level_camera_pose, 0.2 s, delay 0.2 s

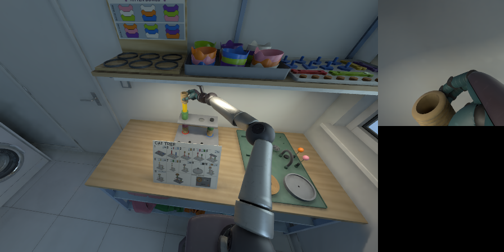R -29 473 804, -87 45 21, 21 -4 98, 44, tips 14 17 124, 23 77 126, 6 76 125, -10 43 56, -22 42 51. Base. Camera 862, 0 69 73, 100 0 0
R493618451413545521521496598044t500500500i500500500m500500500r500500500l500500500 B500500500

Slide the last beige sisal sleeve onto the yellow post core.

R493622451413544521521495598029t501518497i499491499m500491498l501499500
